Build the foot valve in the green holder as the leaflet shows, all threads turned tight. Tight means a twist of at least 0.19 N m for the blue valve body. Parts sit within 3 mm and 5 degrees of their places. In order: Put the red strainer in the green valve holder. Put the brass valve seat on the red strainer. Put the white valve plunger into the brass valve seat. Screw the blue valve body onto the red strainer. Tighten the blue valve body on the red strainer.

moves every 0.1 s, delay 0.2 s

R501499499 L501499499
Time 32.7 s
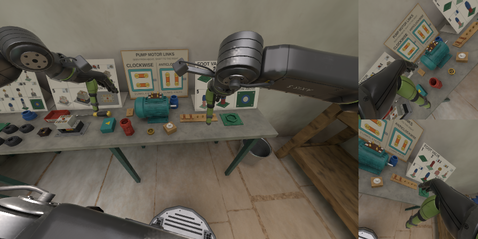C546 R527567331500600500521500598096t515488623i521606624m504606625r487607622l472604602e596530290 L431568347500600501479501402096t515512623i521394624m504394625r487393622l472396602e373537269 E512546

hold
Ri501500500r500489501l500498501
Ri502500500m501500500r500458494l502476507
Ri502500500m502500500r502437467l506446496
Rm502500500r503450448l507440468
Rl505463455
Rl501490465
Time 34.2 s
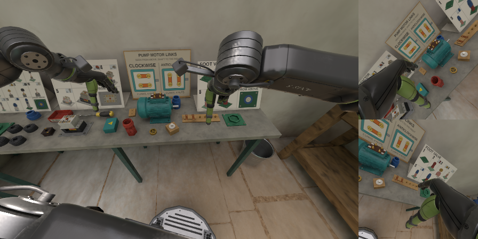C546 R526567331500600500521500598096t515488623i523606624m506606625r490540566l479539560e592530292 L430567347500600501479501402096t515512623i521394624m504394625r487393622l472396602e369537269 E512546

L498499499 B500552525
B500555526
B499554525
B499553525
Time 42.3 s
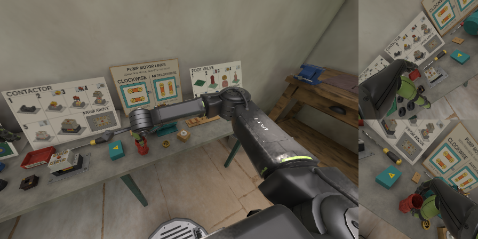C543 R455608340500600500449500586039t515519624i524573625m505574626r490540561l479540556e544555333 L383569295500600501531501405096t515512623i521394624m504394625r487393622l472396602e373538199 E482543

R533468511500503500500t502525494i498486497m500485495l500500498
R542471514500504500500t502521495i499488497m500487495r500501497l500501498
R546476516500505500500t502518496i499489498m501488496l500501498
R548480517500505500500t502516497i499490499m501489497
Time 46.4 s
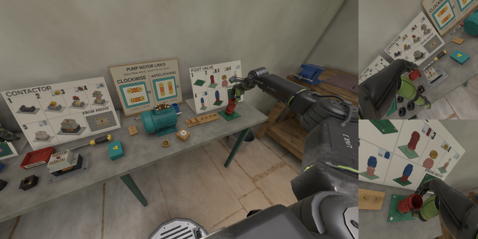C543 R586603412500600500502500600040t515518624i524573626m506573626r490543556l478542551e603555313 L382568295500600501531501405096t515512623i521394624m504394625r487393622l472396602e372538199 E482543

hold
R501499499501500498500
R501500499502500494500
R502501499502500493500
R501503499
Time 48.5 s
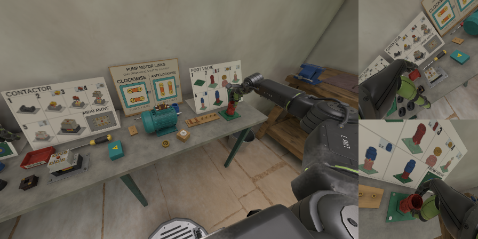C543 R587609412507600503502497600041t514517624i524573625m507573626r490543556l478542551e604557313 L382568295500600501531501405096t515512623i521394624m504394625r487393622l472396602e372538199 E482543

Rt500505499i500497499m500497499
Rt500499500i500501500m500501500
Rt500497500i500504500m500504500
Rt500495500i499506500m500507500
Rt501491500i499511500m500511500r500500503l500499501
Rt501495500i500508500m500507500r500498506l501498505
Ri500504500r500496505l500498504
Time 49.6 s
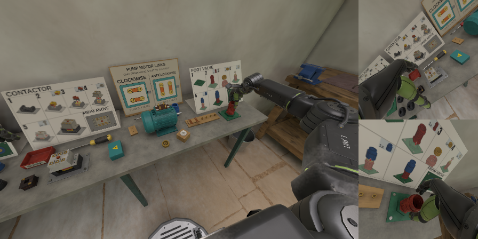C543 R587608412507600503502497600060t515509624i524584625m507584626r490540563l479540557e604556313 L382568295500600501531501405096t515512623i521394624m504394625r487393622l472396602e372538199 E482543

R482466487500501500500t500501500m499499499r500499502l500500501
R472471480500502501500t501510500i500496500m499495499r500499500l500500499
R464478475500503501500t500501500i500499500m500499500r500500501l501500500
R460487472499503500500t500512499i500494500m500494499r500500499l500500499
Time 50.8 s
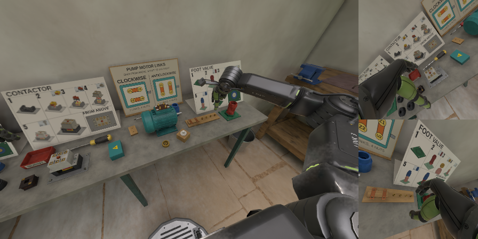C543 R545594384505600503513497599053t515513624i524581625m506581626r490540566l479539560e602551315 L382568295500600501531501405096t515512623i521394624m504394625r487393622l472396602e372538199 E482543

R459506471500504501500
R459506471499504501500
R459506472499503501500
R459508472500503501500
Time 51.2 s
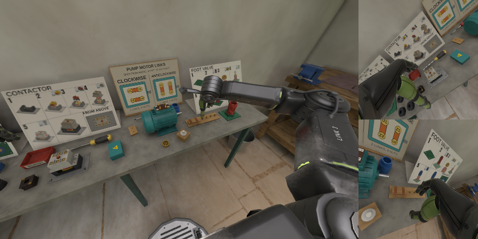C542 R526597371504600503519496598053t515513624i523581625m506581626r490540566l479539560e591551322 L382568295500600501531501405096t515512623i521394624m504394625r487393622l472396602e372538199 E482543

R459510473500503501500
R459512474500503501500
R459515475500503501500
R460520477500503501500e454501511
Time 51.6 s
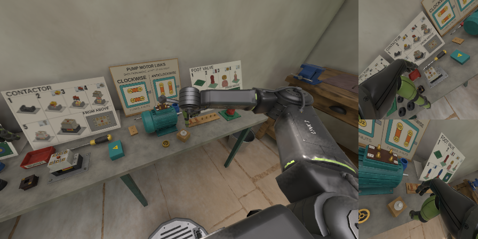C542 R508601359502600503523497597053t515513624i523581625m506581626r490540566l479539560e575554330 L382568295500600501531501405096t515512623i521394624m504394625r487393622l472396602e372538199 E482543

R463523480500502501500e455499507
R467525483500502501500e458505504
R473527486500502501500e465504502
R483525491e474504500
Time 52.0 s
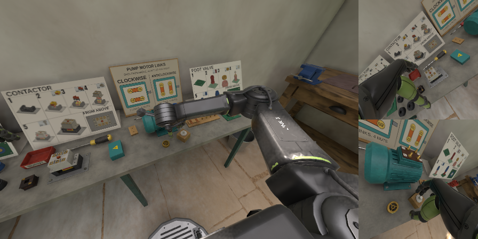C542 R490611350502600503527497596053t515513624i524581625m506581626r490540566l479539560e556556333 L382569295500600501531501405096t515512623i521394624m504394625r487393622l472396602e372538199 E482543

R491522494500501501500
R498516497
R501508499
R501504500
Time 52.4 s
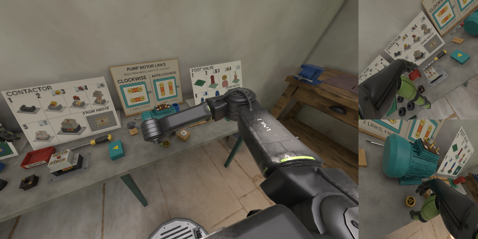C542 R483622347501600503530497595053t515513624i523581625m506581626r490540566l479539560e549558333 L383569295500600501531501405096t515512623i521394624m504394625r487393622l472396602e373538199 E482543

hold
R501500499
hold
hold
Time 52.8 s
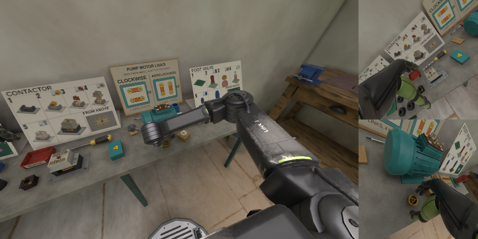C542 R483623347501600503530497595053t515513624i523581625m506581626r490540566l479539560e548559333 L383569295500600501531501405096t515512623i521394624m504394625r487393622l472396602e372538199 E482543

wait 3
R502499500
hold
R502499500
hold
hold
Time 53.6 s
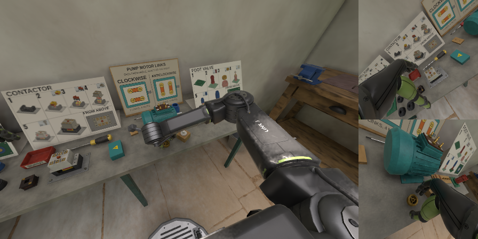C542 R483624347501600503530497595053t515513624i523581625m506581626r490540566l479539560e549559333 L383569295500600501531501405096t515512623i521394624m504394625r487393622l472396602e372538199 E482543

R501500500
R501501501
R501503502501500500500
R501504503
R501503503
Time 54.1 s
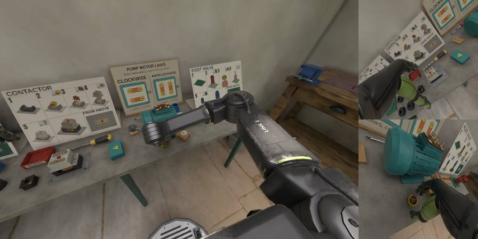C542 R483624347501600503530497595053t515513624i523581625m506581626r490540566l479539560e549559333 L383569295500600501531501405096t515512623i521394624m504394625r487393622l472396602e372538199 E482543

R501503502
R502504501500500500500
R502504500
R501504500
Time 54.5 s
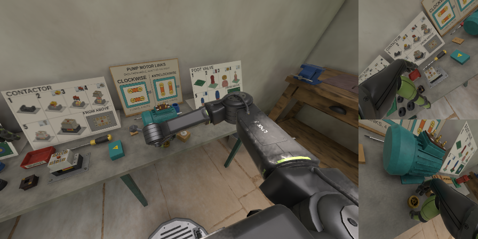C542 R483627349501600503530496595053t515513624i523581625m506581626r490540566l479539560e549561333 L383569295500600501531501405096t515512623i521394624m504394625r487393622l472396602e372538199 E482543

R501504500
R501504499
R501504499
R501503499
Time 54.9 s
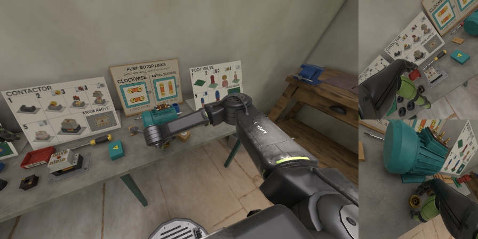C542 R483628349501600504530496595053t515513624i523581625m506581626r490540566l479539560e549561333 L383569295500600501531501405096t515512623i521394624m504394625r487393622l472396602e372538199 E482543

R501502499
R501502499
R501499500
hold
hold
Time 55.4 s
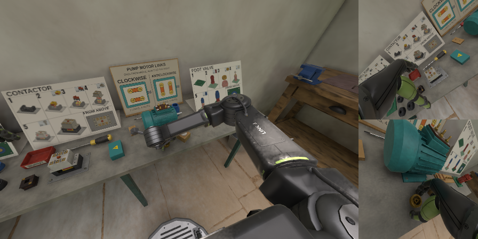C542 R483630349501600503530496595053t515513624i523581625m506581626r490540566l479539560e548562333 L383569295500600501531501405096t515512623i521394624m504394625r487393622l472396602e372538199 E482543

R501499499
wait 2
R501498499
Rt500507500i500494500m500494500
R501498499t500513500i500488500m500488500
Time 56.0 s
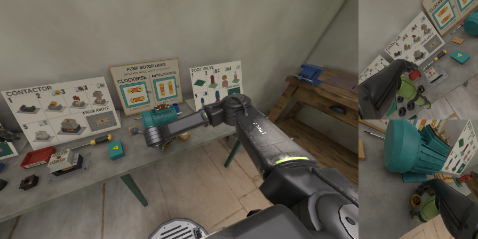C542 R483630349501600503530496595053t515513624i523581625m506581626r490540566l479539560e548562333 L383569295500600501531501405096t515512623i521394624m504394625r487393622l472396602e372538199 E482543

Rt500505500i500495500m500495500
Rt501511498i500495499m500495498r500500498l500500499
Rt502526493i499488497m500488496r500500497l500500497
Rt504540484i498479494m499480492r500500497l501500497
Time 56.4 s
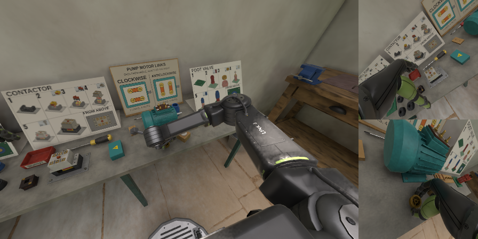C542 R483629349501600503530496595036t515521624i524573626m506572626r490540566l479539560e548562333 L383569295500600501531501405096t515512623i521394624m504394625r487393622l472396602e372538199 E482543

R501497500t504540483i497478493m499480492r500500497
R502490500i497478493m500480492r500500497l501501498
R504481501t504535486i497479494m500481493r500500497l501500498
R511471504500502500500t503531488i498482495m500483494r500500497l500500498
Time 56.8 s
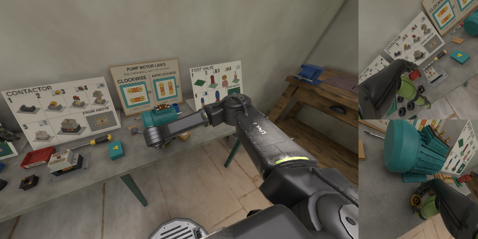C543 R483629349501600503530496595031t515526624i524572625m505571625r490540563l479539557e549561333 L383569295500600501531501405096t515512623i521394624m504394625r487393622l472396602e372538199 E482543

R519465508500503500500t503527491i498485497m500486496r500500497l500500498
R528464512500503500500t502522493i498488497m501489497l500500498
R535467515500503500500t501518495i498490498m501491497r500501498l500501498
R539471519500504500500t501515496i499491498m500492497r500501498l500501498
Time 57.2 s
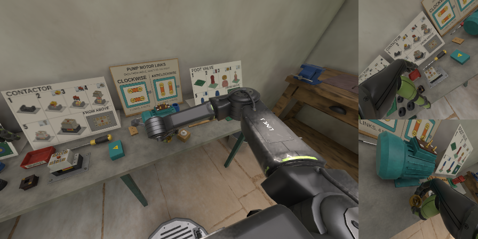C542 R489616351501600503532496595031t515525624i524572625m506571625r490540559l479540554e557553333 L383569295500600501531501405096t515512623i521394624m504394625r487393622l472396602e373538199 E482543

R541475521500505500500t501513497i499492498m500493498
R542479522500505500500r499501499l500501499
R542481524500504499500t502518496i498490498m500491498
R542484525500505499500t502522494i498489498m500490497r500502499
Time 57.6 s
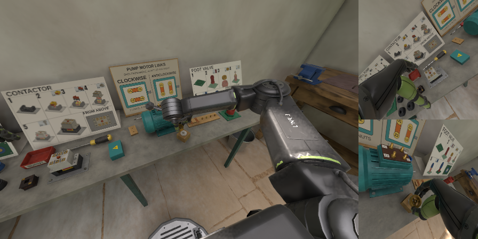C543 R506604360501600503538496592032t515524624i524571625m506571625r490541557l479541552e574547330 L382569295500600501531501405096t515512623i521394624m504394625r487393622l472396602e372538199 E482543

R543485525500506500500t502523493i498488497m500489496
R543486525500505500500
R543486526501505500500t502521494i498489497m500490496
R543487526501505500500
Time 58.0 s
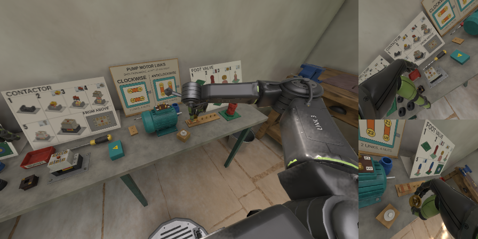C543 R524597371502600503545497589032t515524624i524571625m506570625r490543556l478541551e587545324 L382569295500600501531501405096t515512623i521394624m504394625r487393622l472396602e372538199 E482543

R543487526500505500500
R542487526500505500500
R542487526501506499500
R542488527501506499500t502522493m500490497
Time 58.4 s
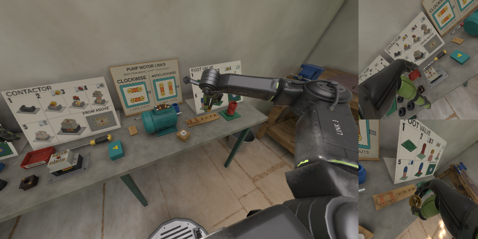C543 R543592383502600502552497586032t515524624i524571625m506570625r490543556l478541551e595545319 L382568295500600501531501405096t515512623i521394624m504394625r487393622l472396602e372538199 E482543

R542489527501505500500
R543490527501505500500
R543493526500504500500
R543498526500504500500t502523493i499487497m500489496
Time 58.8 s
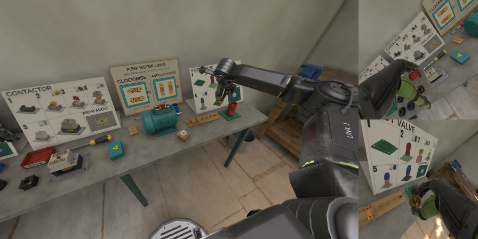C543 R561588395502600503559497581032t515524624i524571625m506570625r490543556l478541551e598545317 L382568295500600501531501405096t515512623i521394624m504394625r487393622l472396602e372538199 E482543

R542503526501504500500t502524493
R537511523501504499500
R531518519501503499500
R521522513501502500500t502523493i498488497
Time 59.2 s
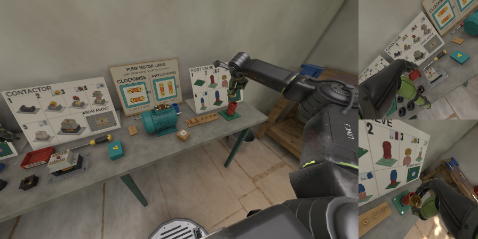C543 R580588407502600502564497577032t515524624i524571625m506570625r490543556l478541551e597546318 L382568295500600501531501405096t515512623i521394624m504394625r487393622l472396602e372538199 E482543

R512521507501502500500
R504516502t502522494m500490497
R500509499
R499504499
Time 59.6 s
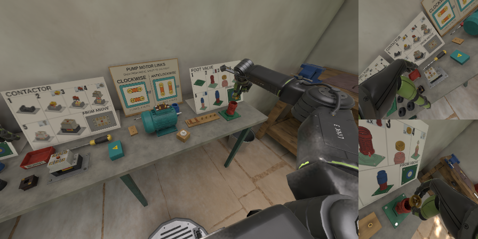C543 R588596412502600502566497575032t515524624i524571625m506570625r490543556l478541551e596549319 L382568295500600501531501405096t515512623i521394624m504394625r487393622l472396602e372538199 E482543

R500501499
R500500499
Rt502521494i498489497
hold
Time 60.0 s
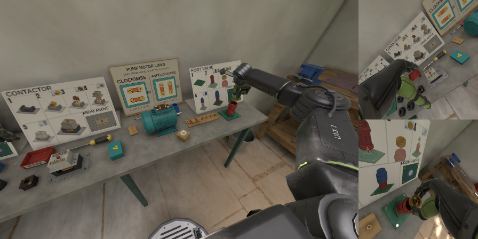C543 R588600412502600503566496575032t515524624i524571625m506570625r490543556l478541551e596550319 L382568295500600501531501405096t515512623i521394624m504394625r487393622l472396602e372538199 E482543

Ri498489498
hold
hold
hold
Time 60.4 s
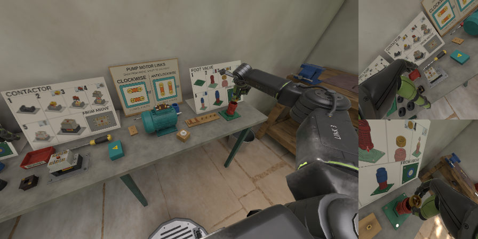C543 R588600412502600503566496575032t515524624i524571625m506570625r490543556l478541551e596550319 L382568295500600501531501405096t515512623i521394624m504394625r487393622l472396602e372538199 E482543

hold
R499498498t502520495m500491497
hold
R499498499
Rt502519495i498490497
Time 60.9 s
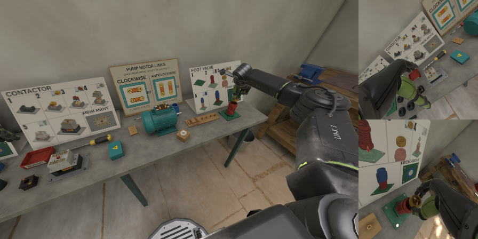C543 R588600412502600503566496575032t515524624i524571625m506570625r490543556l478541551e596550319 L382568295500600501531501405096t515512623i521394624m504394625r487393622l472396602e372538199 E482543

hold
R500499499i498490498m500492498
R500503498500500501500t502520495
R500506497t503522494i498488497m500490497
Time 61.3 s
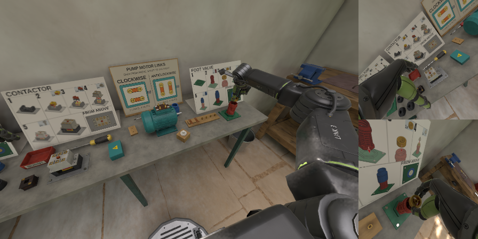C543 R588600412502600503566496575032t515524624i524571625m506570625r490543556l478541551e596550319 L382568295500600501531501405096t515512623i521394624m504394625r487393622l472396602e372538199 E482543

R500508497t503521494
R500508498t502520494i499488497
R501507499m501491497
R501505499
